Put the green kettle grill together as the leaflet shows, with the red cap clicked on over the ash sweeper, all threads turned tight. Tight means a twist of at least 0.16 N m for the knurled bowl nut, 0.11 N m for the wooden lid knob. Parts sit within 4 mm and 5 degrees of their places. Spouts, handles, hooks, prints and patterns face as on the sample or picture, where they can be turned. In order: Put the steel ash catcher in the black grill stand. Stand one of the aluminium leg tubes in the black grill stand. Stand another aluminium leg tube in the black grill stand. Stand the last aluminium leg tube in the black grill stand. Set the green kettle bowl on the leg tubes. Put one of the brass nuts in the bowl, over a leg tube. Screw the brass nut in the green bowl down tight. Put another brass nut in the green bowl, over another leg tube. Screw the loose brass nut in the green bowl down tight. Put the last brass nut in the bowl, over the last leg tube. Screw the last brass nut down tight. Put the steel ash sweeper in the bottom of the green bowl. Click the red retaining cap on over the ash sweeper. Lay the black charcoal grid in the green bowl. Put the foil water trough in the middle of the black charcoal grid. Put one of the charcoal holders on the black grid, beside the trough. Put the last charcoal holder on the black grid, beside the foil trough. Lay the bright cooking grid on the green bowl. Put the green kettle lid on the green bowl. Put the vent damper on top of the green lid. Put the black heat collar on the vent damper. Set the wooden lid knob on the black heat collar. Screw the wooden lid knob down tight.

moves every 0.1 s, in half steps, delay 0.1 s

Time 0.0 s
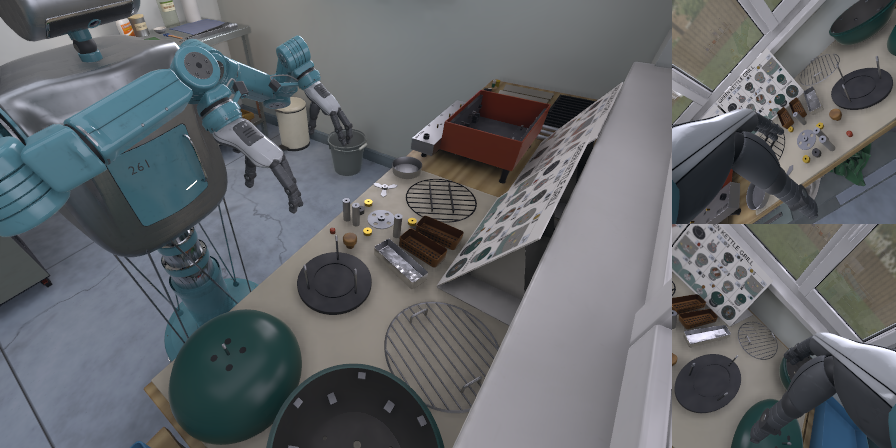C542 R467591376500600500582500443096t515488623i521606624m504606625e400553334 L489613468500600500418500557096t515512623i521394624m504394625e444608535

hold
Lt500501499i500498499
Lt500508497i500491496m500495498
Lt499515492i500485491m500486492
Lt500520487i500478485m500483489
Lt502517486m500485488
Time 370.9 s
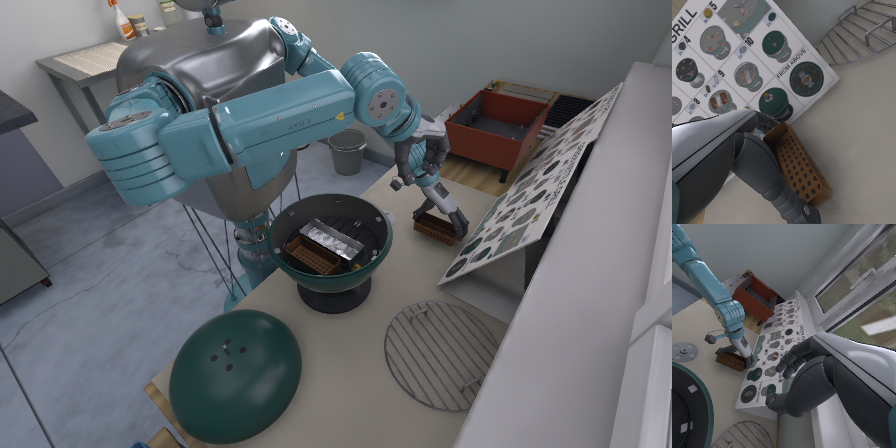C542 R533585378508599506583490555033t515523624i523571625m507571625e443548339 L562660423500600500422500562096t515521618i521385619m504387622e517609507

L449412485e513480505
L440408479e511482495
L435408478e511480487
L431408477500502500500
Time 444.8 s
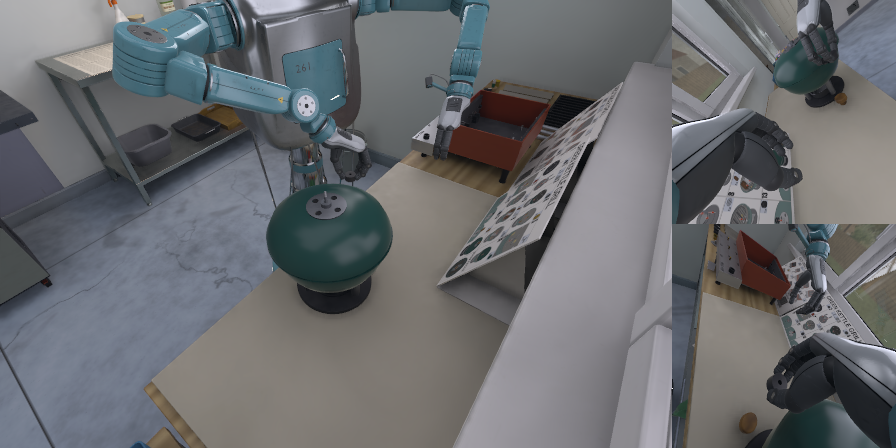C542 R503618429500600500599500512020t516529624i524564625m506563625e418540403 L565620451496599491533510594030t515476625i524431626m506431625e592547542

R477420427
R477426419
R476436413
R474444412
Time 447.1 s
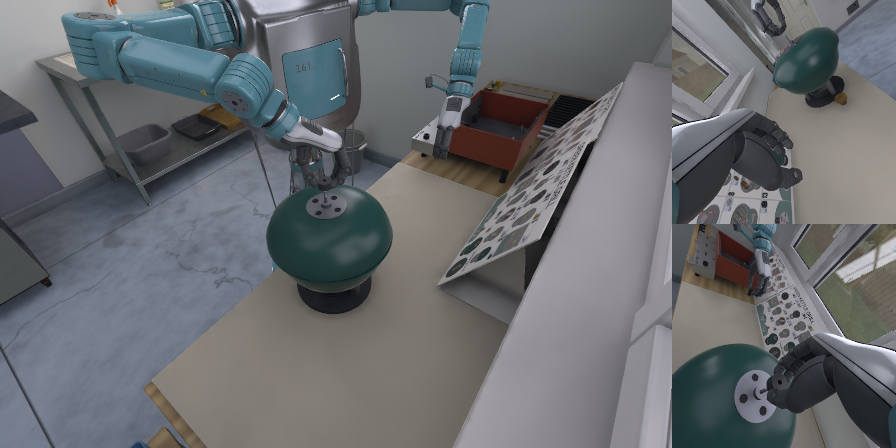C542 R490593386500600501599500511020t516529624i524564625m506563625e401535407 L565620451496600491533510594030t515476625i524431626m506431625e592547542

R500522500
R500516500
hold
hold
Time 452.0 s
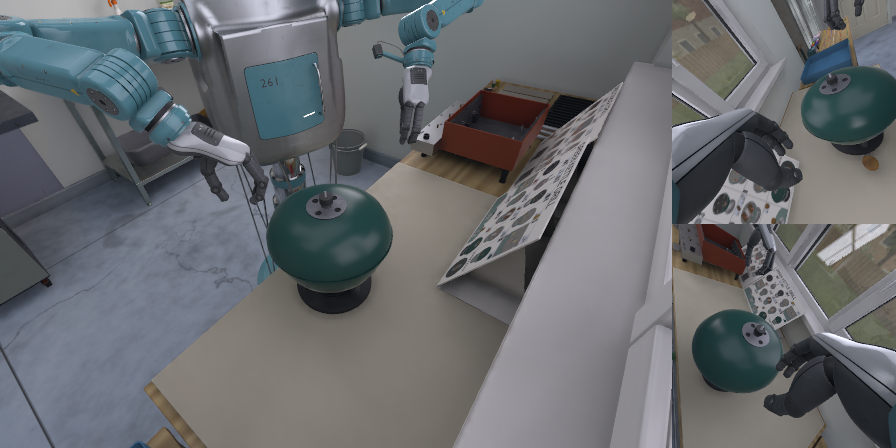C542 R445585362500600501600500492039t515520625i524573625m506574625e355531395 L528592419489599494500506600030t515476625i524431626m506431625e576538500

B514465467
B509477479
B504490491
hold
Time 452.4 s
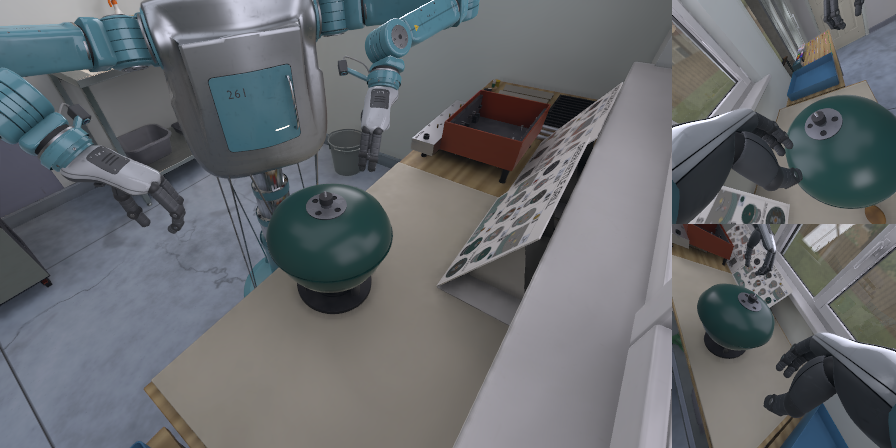C542 R424585352501600501599500483039t515520625i524573625m506574625e341531393 L511592401489599495508506599030t515476625i524431626m506431625e569538482

hold
hold
hold
hold
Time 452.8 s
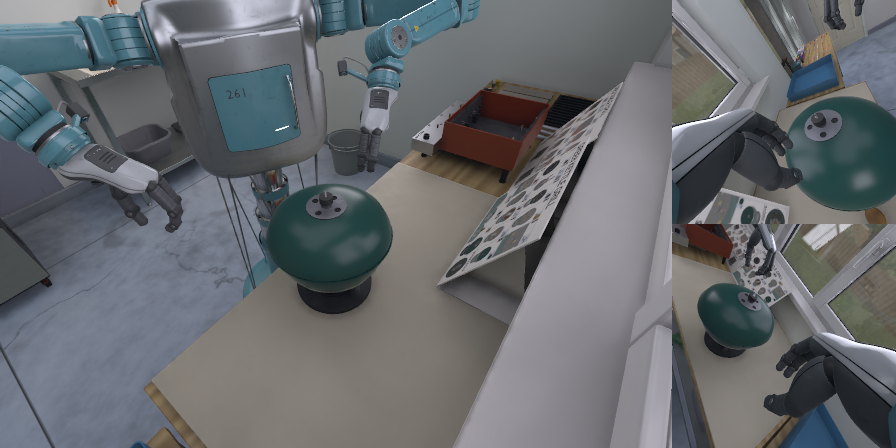C542 R424584353500600501599500483039t515520625i524573625m506574625e341531393 L511592402489599494508507599030t515476625i524431626m506431625e569538482

hold
hold
L506510507500496500500t500504500i500496500m500496500
L514522515500492502500t500510500i500490500m500490500
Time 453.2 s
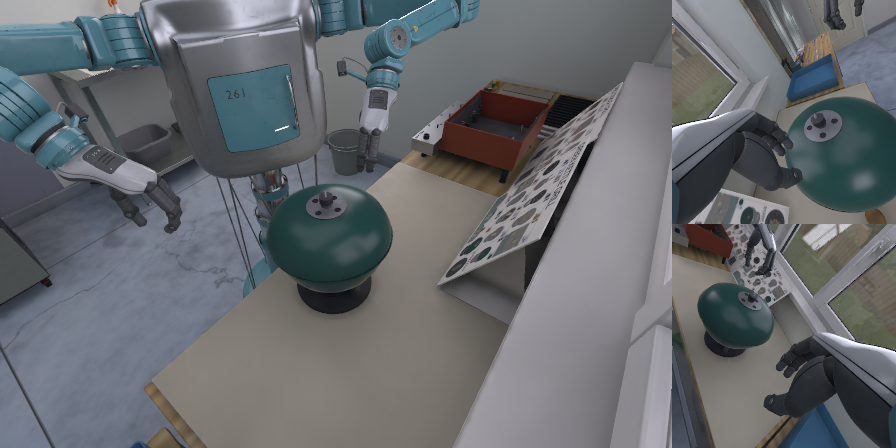C542 R424585352500600501599500483039t515520625i524573625m506574625e341531393 L511592402489599494508507599030t515476625i524431626m506431625e568538482

L527542529501482504500t500511500i499489500m500489500
L536562541501474506500m500492500
L542578550502464508500i500496500
L541586552502456508500
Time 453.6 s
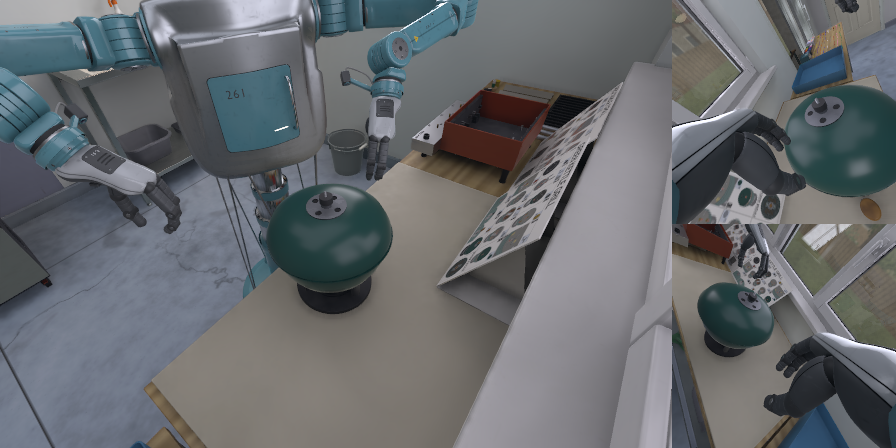C542 R424585352500600501599500483039t515520625i524573625m506574625e340531393 L517603408487599493493506600052t515486625i523420626m506419625e570545492

L530594551502452510500
L517598545500450510500
L497600540500448510500e494550483
L477598534498448511500e488560456
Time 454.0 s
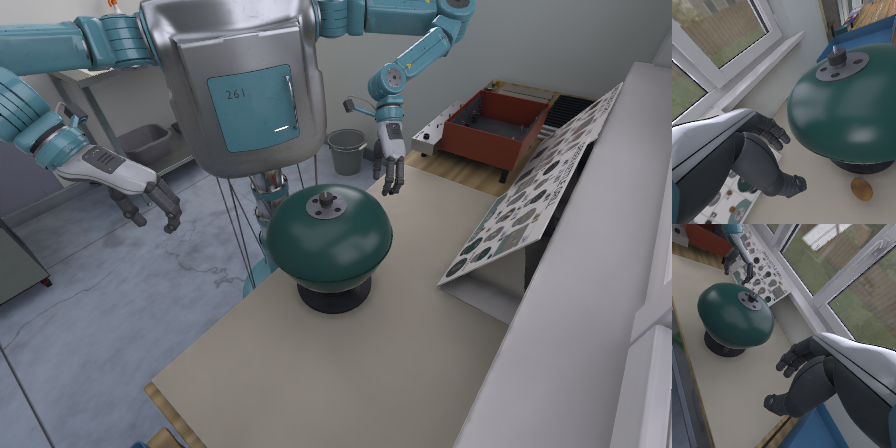C542 R424585352500600501599500483039t515520625i524573625m506574625e340531393 L522623418483598489459503591053t515487625i524419626m506419625e570555495

L462592529496452509500e481572445
L455586527495458507500e473582445
L456578522497464507500e468578450
L459568518497472507500e464572461
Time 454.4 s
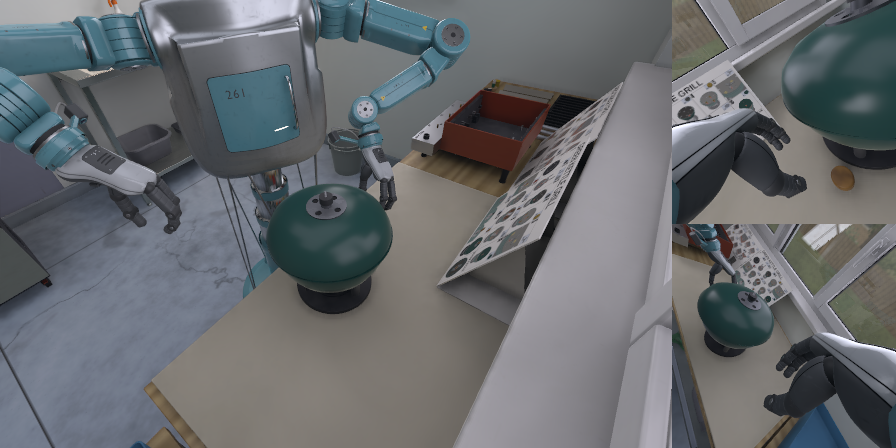C542 R424585352500600501599500483039t515520625i524573625m506574625e340531393 L516639424481597482434501575053t515487625i524419626m506419625e566567487

L468554511497480505500e469556472
L479538509498486502500
L491522504500492500500
L496510501
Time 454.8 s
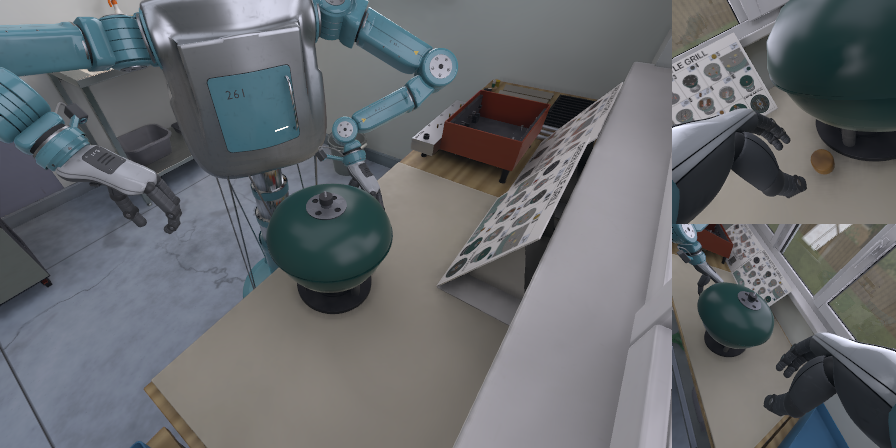C542 R424585352500600501599500483039t515520625i524573625m506574625e340531393 L509652427481596477422500563053t515487625i524419626m506419625e560580480

L498504500
hold
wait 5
L502498500
hold
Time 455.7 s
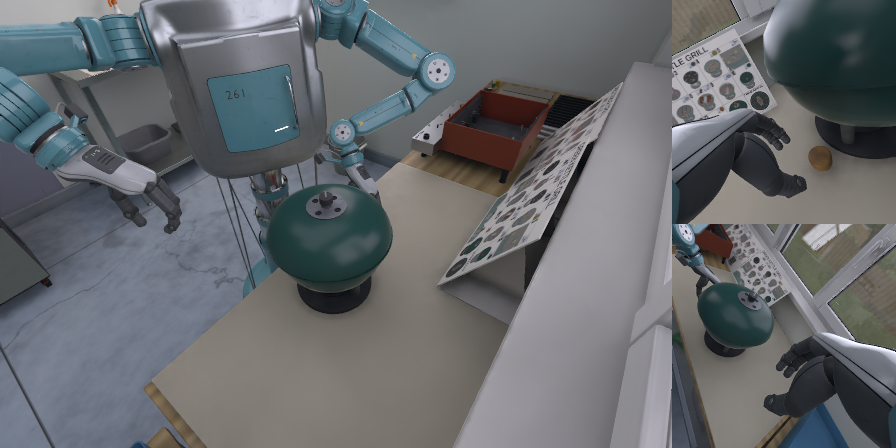C542 R424585352500600501599500483039t515520625i524573625m506574625e340531393 L508653427482596477422500562053t515487625i524419626m506419625e559580480

hold
hold
L498502498
L497502497
L494504493
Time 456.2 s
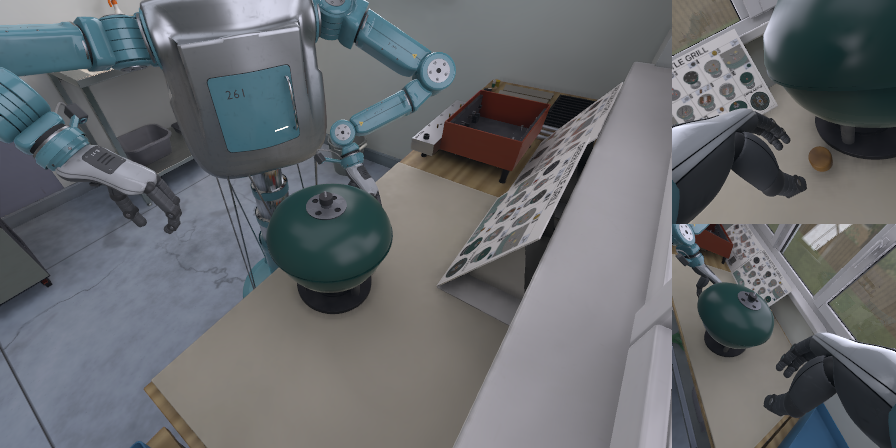C542 R424585352500600501599500483039t515520625i524573625m506574625e340531393 L508653426482596477422500562053t515487625i524419626m506419625e559581480

L493504489
L491506488
L491506486
L491508486
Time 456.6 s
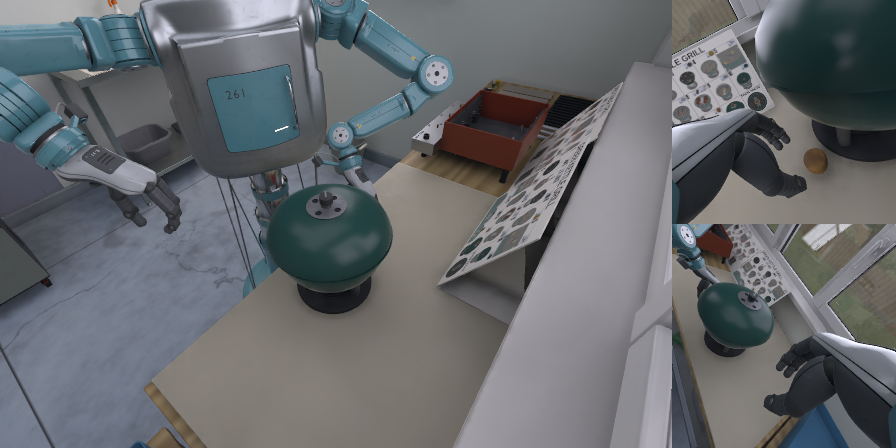C542 R424585352500600501599500483039t515520625i524573625m506574625e340531393 L507654424482596477422500562053t515487625i524419626m506419625e558582477

L491508486
L491506486
L491506486
L490506484
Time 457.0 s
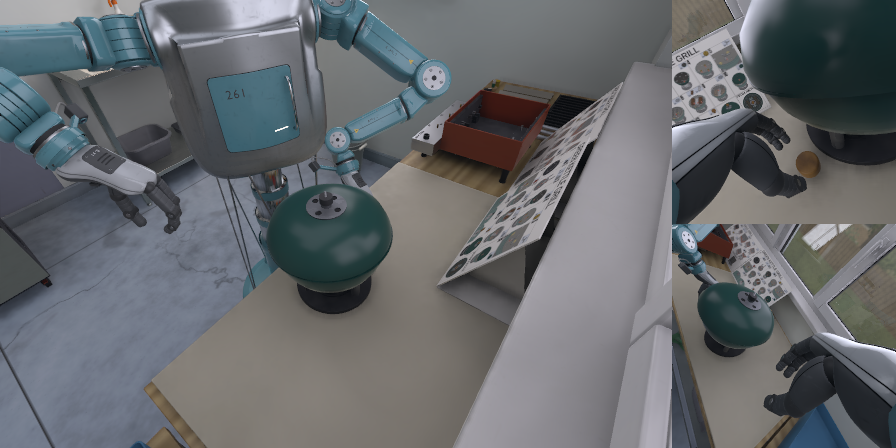C542 R424585352500600501599500483039t515520625i524573625m506574625e340531393 L505655421482596477422500562053t515487625i524419626m506419625e556583475

L491508486
L491510486
L493514487e491506486
L494524491e489508488
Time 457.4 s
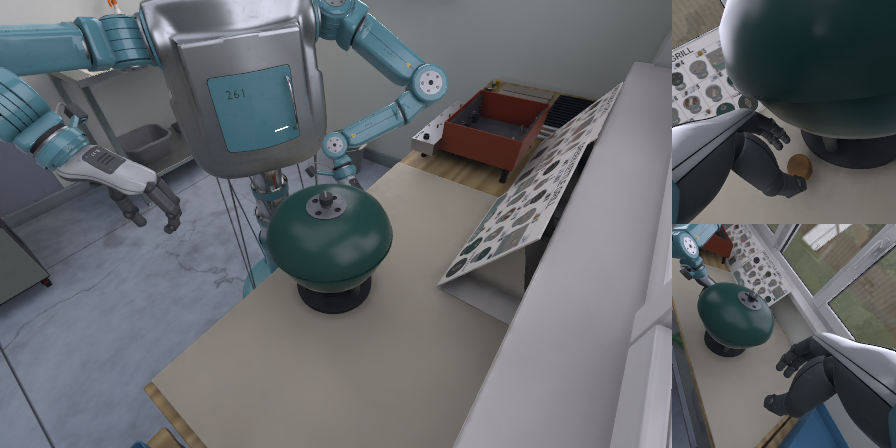C542 R424585352500600501599500483039t515520625i524573625m506574625e340531393 L503657418482596477422500562053t515487625i524419626m506419625e554585472

L497532495e488512494
L500532498e489512498
L498528500e492510500
L498516502
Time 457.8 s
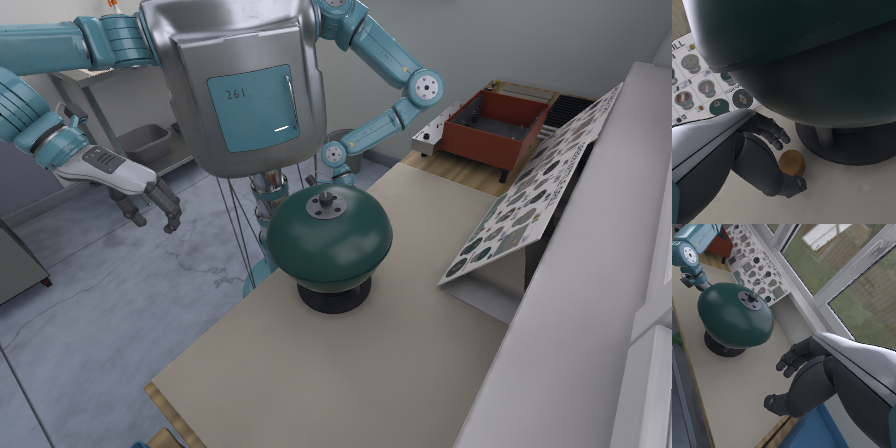C542 R424585352500600501599500483039t515520625i524573625m506574625e340531393 L502664417482596477422500562053t515487625i524419626m506419625e551588471

hold
L502500500
Lt500496500i500503500m500503500
Lt500494500i500505500m500505500
Li500505500m500505500
